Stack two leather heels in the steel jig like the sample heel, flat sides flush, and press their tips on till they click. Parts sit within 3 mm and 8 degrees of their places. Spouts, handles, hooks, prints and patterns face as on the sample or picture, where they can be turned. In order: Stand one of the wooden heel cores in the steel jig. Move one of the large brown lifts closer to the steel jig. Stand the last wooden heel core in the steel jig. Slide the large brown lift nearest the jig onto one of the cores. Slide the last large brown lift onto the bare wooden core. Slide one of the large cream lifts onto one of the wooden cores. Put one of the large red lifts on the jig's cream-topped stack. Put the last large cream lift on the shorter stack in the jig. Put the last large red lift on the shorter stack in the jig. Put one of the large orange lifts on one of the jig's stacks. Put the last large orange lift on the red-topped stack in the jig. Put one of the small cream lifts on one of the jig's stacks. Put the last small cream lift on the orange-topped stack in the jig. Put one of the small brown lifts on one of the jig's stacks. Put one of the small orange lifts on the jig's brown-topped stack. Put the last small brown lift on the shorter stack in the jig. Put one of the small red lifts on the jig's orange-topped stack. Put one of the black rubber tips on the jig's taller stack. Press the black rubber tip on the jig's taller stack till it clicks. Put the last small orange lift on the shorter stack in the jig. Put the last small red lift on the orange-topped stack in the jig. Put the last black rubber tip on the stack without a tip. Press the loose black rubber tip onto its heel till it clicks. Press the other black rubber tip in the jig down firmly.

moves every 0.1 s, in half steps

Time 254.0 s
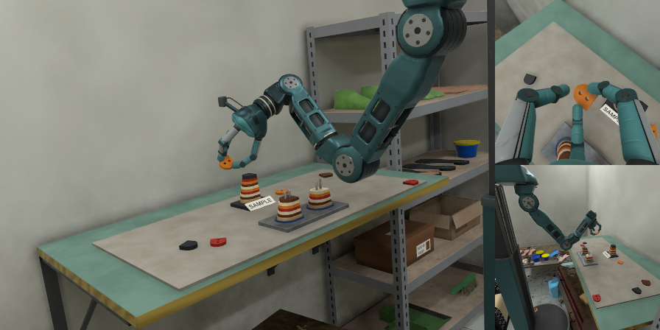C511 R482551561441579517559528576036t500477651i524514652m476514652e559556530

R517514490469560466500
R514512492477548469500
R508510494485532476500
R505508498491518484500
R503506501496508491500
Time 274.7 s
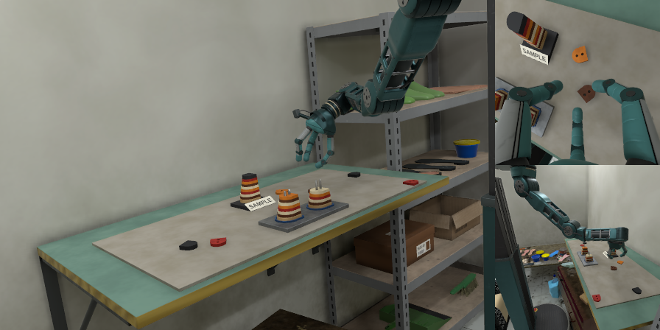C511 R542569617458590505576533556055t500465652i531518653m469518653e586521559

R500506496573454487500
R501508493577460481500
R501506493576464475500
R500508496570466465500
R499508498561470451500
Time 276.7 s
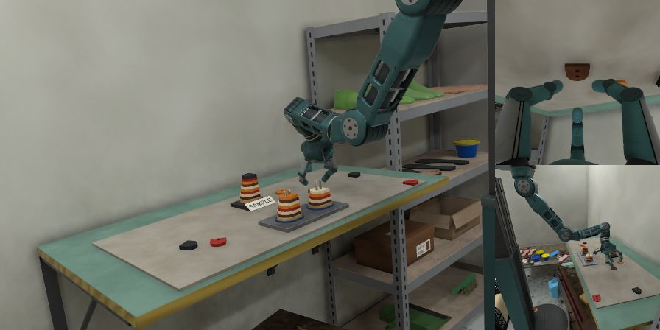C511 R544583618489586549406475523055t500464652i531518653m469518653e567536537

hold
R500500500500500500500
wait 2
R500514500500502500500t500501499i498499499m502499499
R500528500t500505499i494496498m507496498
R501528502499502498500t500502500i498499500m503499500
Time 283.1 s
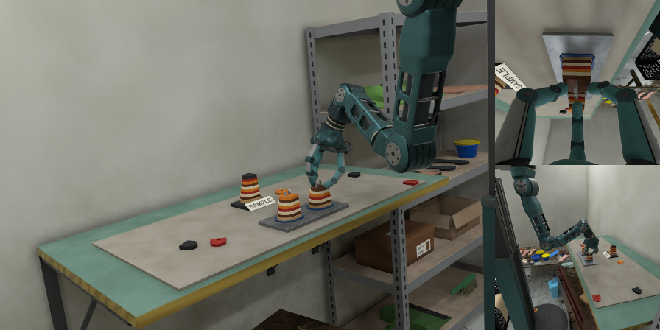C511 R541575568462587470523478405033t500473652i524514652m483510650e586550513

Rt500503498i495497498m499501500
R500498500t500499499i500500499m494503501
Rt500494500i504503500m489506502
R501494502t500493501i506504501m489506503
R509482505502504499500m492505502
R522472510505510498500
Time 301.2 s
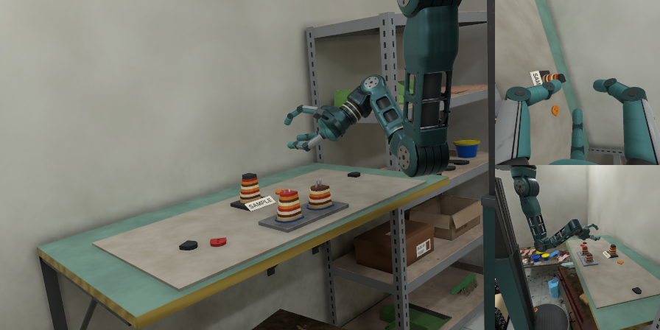C511 R529543577416525548527441576059t500462652i533519652m467519652e591551506

R534478570553528448500
R534482572546530442500
R538486575541532436500
R539490577538532433500
R540490574535532432500
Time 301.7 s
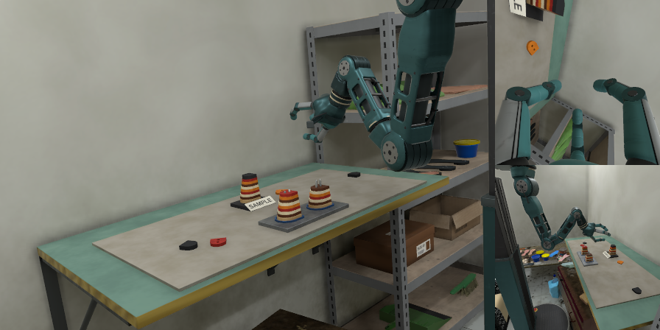C511 R540538599453534582494407536059t500462652i533519652m467519652e585549515

R539496572530530430500
R541498572527530427500
R541502572524530426500
R542502569512524423500
R541504567495520419500
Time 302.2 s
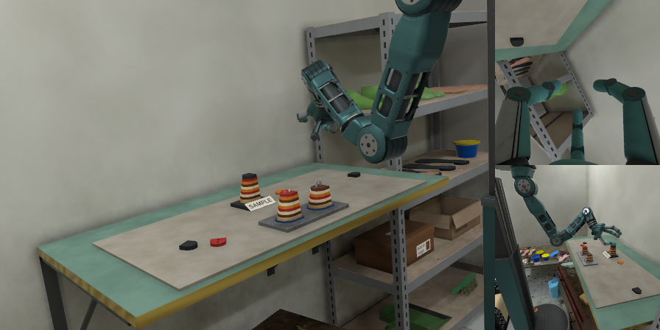C511 R553537618498534594441424526059t500462652i533519652m467519652e574545523

R542506565481516419500
R541508563473510420500
R538506555461502428500
R535504550448496433500
R534504546442490438500
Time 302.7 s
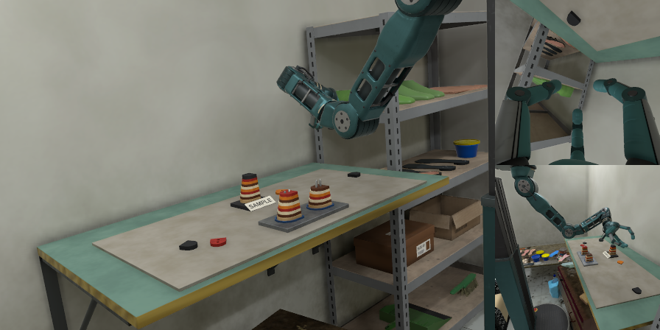C511 R564539633529554579409489541059t500462652i533519652m467519652e563532540

R533506544439484442500
R536508545439476446500
R541510547438468449500
R543514548440460454500
R546514550444454457500
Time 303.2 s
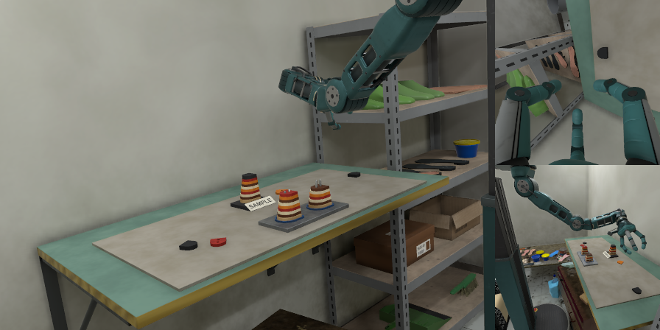C511 R574542645542574553412548504059t500462652i533519652m467519652e562517555

R551518550447448465500
R553522551448444473500
R548526544455450483500
R538526536463458490500
R522522521472472497500
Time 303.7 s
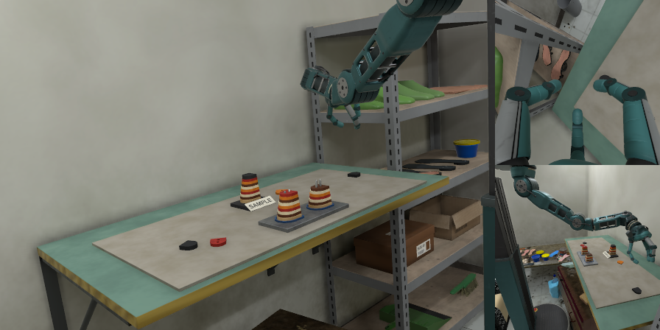C511 R587548656538585537433553448059t500462652i533519652m467519652e571513562

R510514509482486499500
R502508504
hold
R499500498
hold
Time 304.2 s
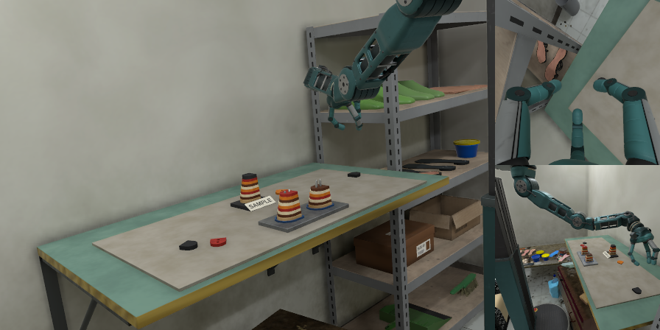C511 R587549656537587534435550442059t500462652i533519652m467519652e572511564

hold
R500502500
R500508500
R500518500e500518500
R500532500e500536500
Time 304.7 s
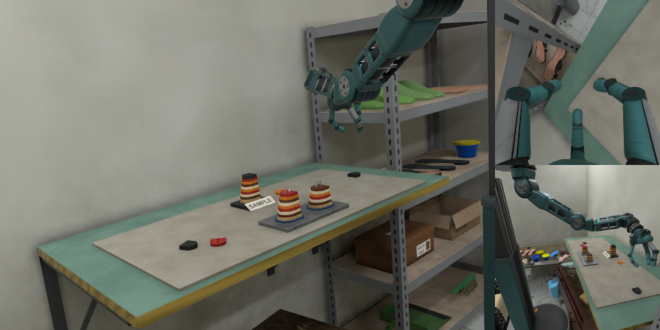C511 R587553656537587534435550442059t500462652i533519652m467519652e573513563

R500546500e500546500
R498554501e500544500
R500552500e500542500
R500544500e500542500
R500540500e500544500
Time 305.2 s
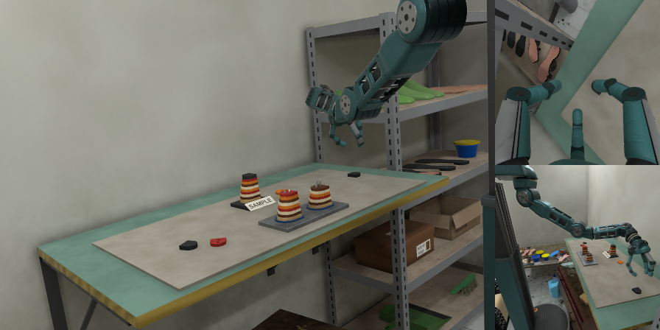C511 R587566656537587534435550443059t500462652i533519652m467519652e573524563

R500544500e500546500
R500546500e500546500
R500546500e500546500
R500544500e500546500
R500544500e500546500
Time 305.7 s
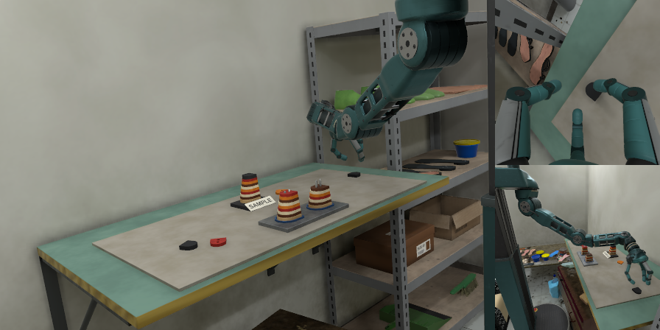C511 R587578657537587534435550443059t500462652i533519652m467519652e573537564

R499542498e500546500
R500536500e500544500
R500524500e500534500
hold
hold
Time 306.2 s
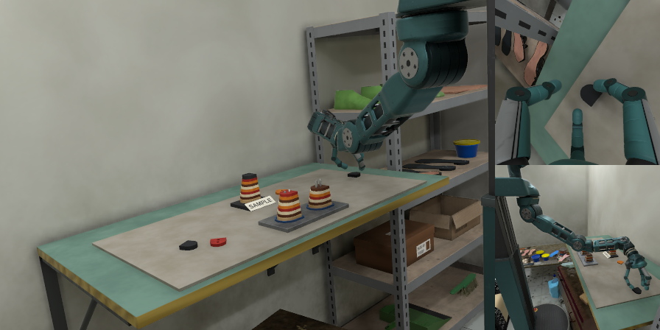C511 R587584657537587534435550443059t500462652i533519652m467519652e573546564

hold
hold
hold
R500518500t500502500i498499500m502499500
R500532500498498501500
R500530500t500505499i493496499m507496499
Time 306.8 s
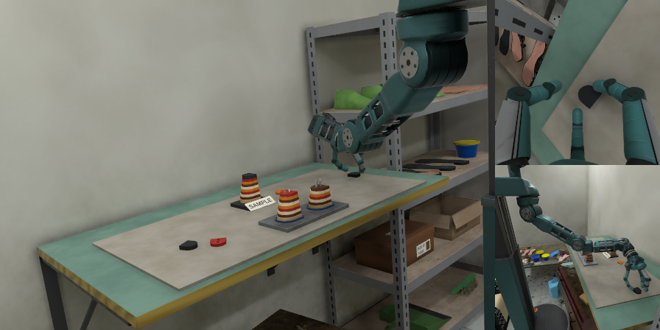C511 R587588656537587533435550442056t500464652i531518652m468518652e573546563

R500522500500500500500t500502500i498499500m502499500
R500514500t500503499i496498499m503498499
R497508499t500500501i501501501m499501501
R500506500
Ri502501501
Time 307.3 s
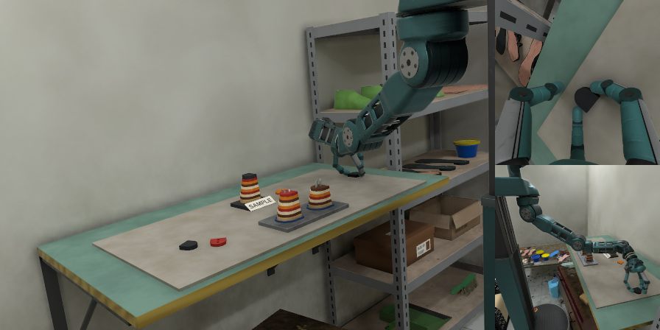C511 R587591656537587533436550442049t500466652i528516652m472516652e573546564

R500506500i503502501
Rm498501501
hold
Ri504502501m497502501
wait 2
R500504500t500506500i497498501m504498501
Rt500511500i492495501m508495501
Rt500504499i496498499m504498499
R500506500t500504499i494497498m505497498
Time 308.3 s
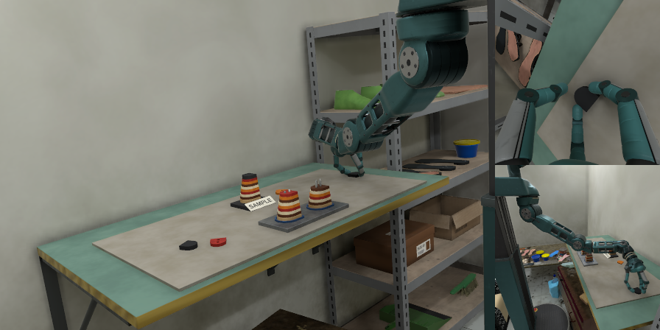C511 R587590656537587533436550442039t500474653i526515653m475514653e573546564

hold
hold
R500502500
R500500500
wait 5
R500498500
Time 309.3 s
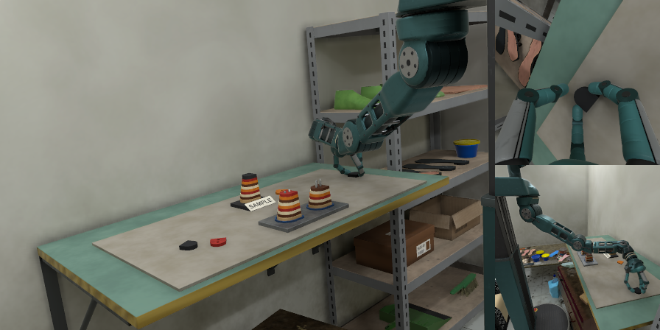C511 R587591656537587533435550442038t500475652i525514652m475514652e573546564

R500490500e500490500
R500476500e500476500
R500462500e500462500
R500452500e500458500
R500446500e500458500
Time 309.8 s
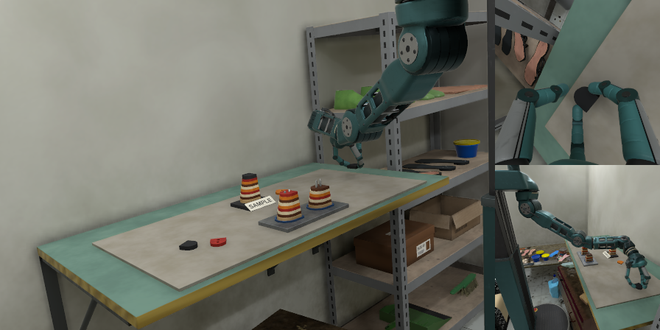C511 R587582656537587533436550442038t500475652i525514652m475514652e573539564

R500450500e500460500
R500458500e500460500
R500460500e500460500
R500462500e500460500
R500462500e500460500
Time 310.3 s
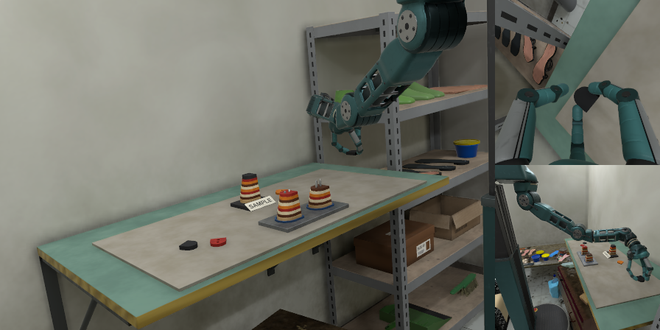C511 R587570657537587533435550442038t500475652i525514652m475514652e573528564

R500462500e500460500
R500460500e500460500
R500460500e500460500
R499460498e500460500
R499462498e500460500
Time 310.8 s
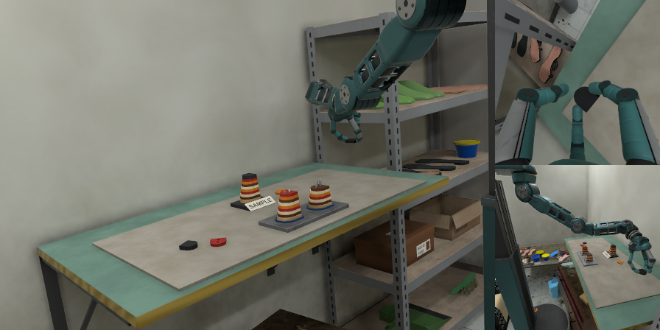C511 R587560656537587533435550442038t500475652i525514652m475514652e573518564

R500468500e500458500
R500480500e500466500
hold
hold
hold
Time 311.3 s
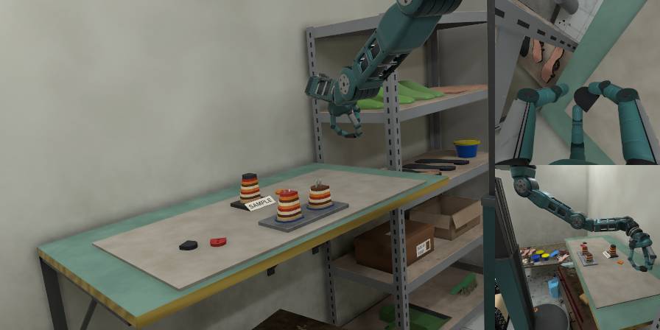C511 R587556656537587533436550442038t500475652i525514652m475514652e573511564

hold
hold
hold
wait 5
R497490497511504500500
R489482494522512501500
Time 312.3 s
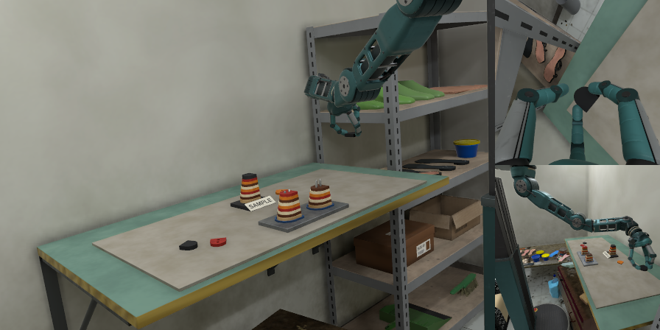C511 R587555656538585537434552446038t500475652i525514652m475514652e572512563

R468480488538528507500
R450478481550544515500
R438480475556554523500
R438480473556556532500
R439484470551552541500
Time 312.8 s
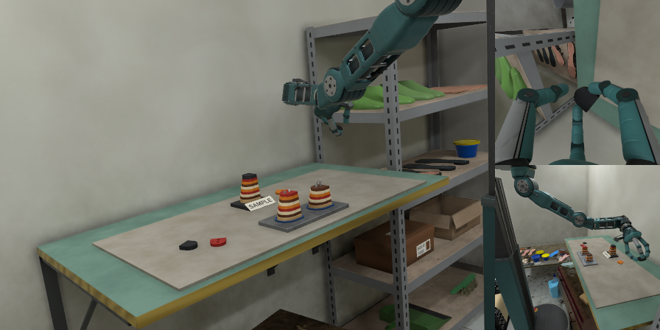C511 R574550652542572555414552498038t500475652i525514652m475514652e562511560

R441488465543550548500
R445488461542546556500
R448488457542540560500
R452494456546530563500
R458496460547520562500
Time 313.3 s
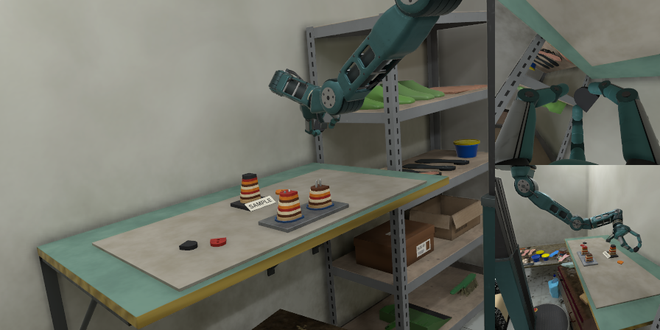C511 R559547642530566569410495544038t500475652i525514652m475514652e559518553

R463498455545514566500
R461496452541510572500
R460496445532504578500
R458496440521498581500
R457498434508492582500
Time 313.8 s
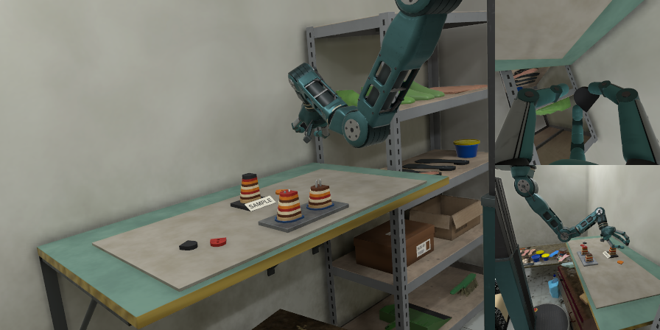C511 R546546627493548587446425538038t500475652i525514652m475514652e568537535

R458500431496486580500
R461500428489482579500
R462502425484480577500
R462504420476476574500
R463504418468474571500
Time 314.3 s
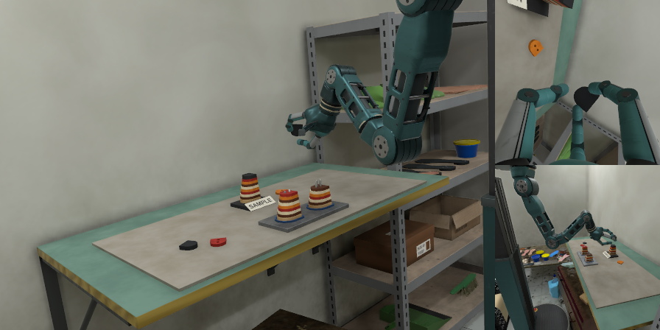C511 R534546605447540575500412547038t500475652i525514652m475514652e582546522

R467506416459474566500
R468508418453474562500
R470512419446476555500
R472514418439480549500
R473516416436482544500
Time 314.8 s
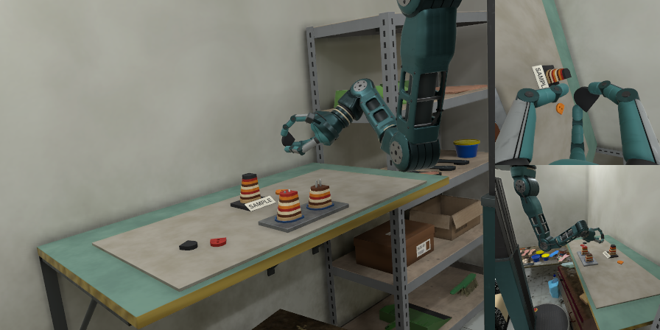C511 R525549582416533544525452584038t500475652i525514652m475514652e589550513

R473518416434484538500
R477520418427490528500
R478522422421494513500
R482518436422500491500
R485514452423504471500
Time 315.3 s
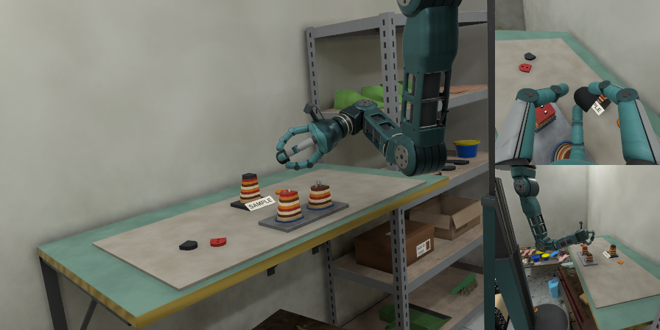C511 R520554561412544515526519595038t500475652i525514652m475514652e590551507

R487514462425506459500
R489518465426510452500
R490524467431514448500
R488528468435516443500
R490530472447512445500
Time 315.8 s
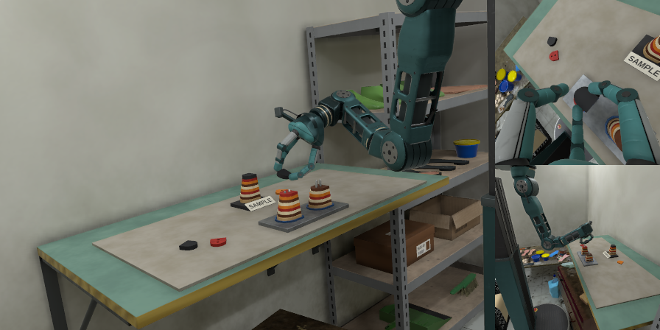C511 R517561552438577487550552569038t500475652i525514652m475514652e585549515

R492528482459508453500
R496524491471506465500
R498518496481504478500
R502510499492502488500
R502504499498500496500
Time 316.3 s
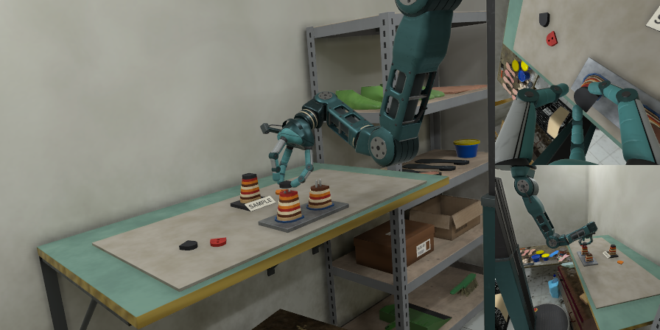C511 R517566549461587469568550554038t500475652i525514652m475514652e579547520

hold
hold
hold
hold
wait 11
R499502503499498498500
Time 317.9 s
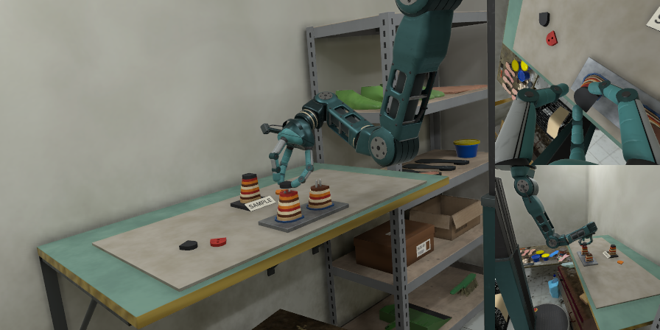C511 R517567549461587469568550554038t500475652i525514652m475514652e579547520

R497506503
R497510503499498498500
R498512501
R500512500
R502512499
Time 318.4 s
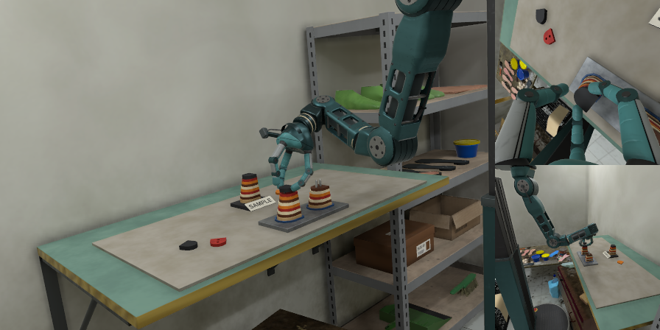C511 R517570549462587468568549554038t500475652i525514652m475514652e579546521

hold
R500502500
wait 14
R500500500
R500498500t500498500i497499499m503498499
Rt500495500i501501500m499500500
R500494500t500492500i504502500m496502500
R500482500i504502500m496502500
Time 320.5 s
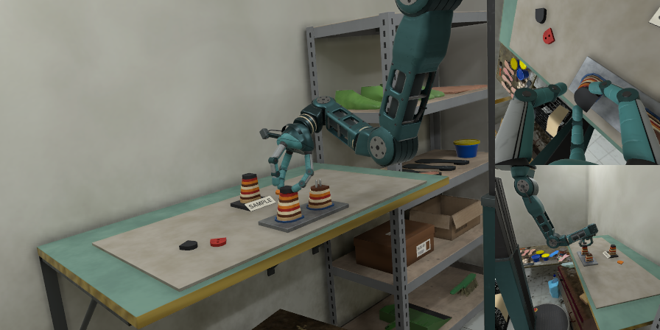C511 R517570549462587468568549554042t500472652i526515652m474515652e579546521

R500474500i503502500m496502500
R500480500m498501500
R498490501
hold
hold
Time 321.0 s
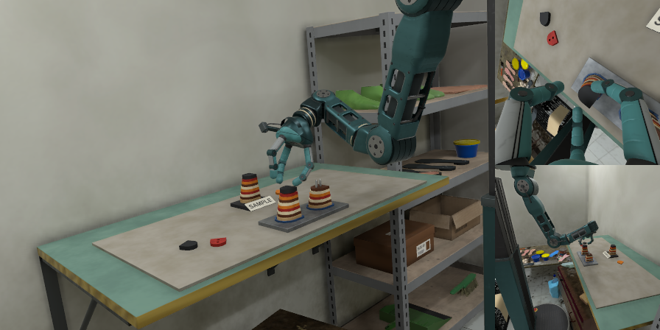C511 R517565549462587468568549554051t500467652i529517652m470517652e578546522

hold
R502500499503504497500t500504500i496498500m504498500
R503498501507506490500
R502500499510510483500m504498500
R500502500514512478500t500503500i496498500m504498500
R500506500515514476500t500503500i496498500m504498500
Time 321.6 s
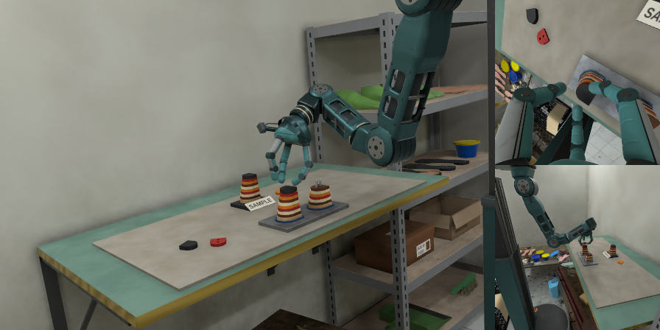C511 R517566550470593477576538553042t500471652i525515652m475515652e577546520

R500506500517516475500t500503500i496498500m504498500
R502506499517516475500t500503501i496498500m504498500
R502504499517514475500t500503501i496498500m504498500
R500504500515514476500t500504500i496498500m504498500
R500504500513512479500t500505500i496498500m504498500
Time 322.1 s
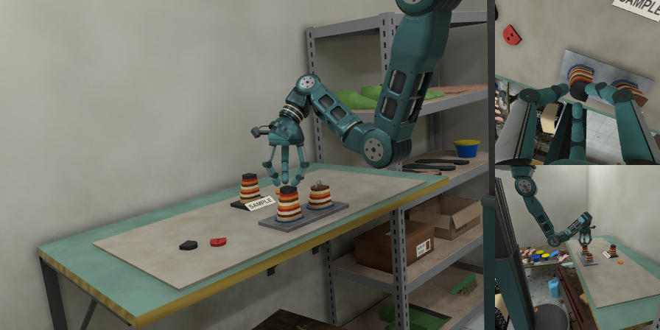C511 R518568550491599494589511545030t500476653i520511652m480511652e574546517

R501504502511510484500t500505500i496498500m504498500
R501502502508506488500t500505500i496498500m504498500
R500502500t500505500i496498500m504498500
R500504500t500505500i496498500m504498500
R500510500t500505500i496498500m504497500
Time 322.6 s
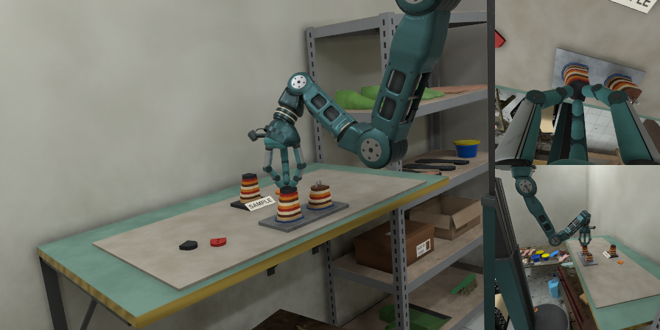C511 R518568550500600500591500541016t500484652i514508652m486508653e572546517

R500512500t500505500i496498500m504497500
Rt500505500i496498500m504497500
Rt500505500i496498500m504497500
Rt500505500i496498500m504498500
Rt500505500i496498500m504497500
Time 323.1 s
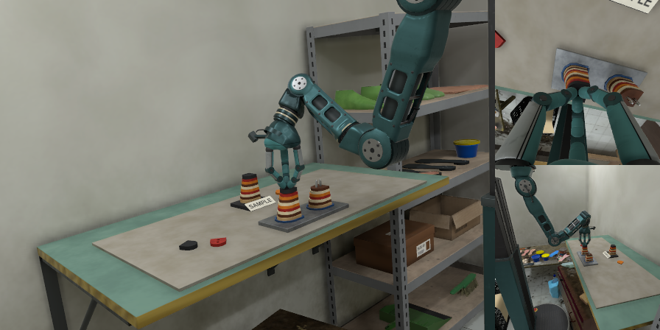C511 R518569550499600500591501541003t500491653i509505652m491505652e572546516

Rt500505500i496498500m504498500
Ri496497500m504497500
Rt500509495i490494494m510494494
Rt500518490i479488486m521488486
Rt500524484i472484477m528484477
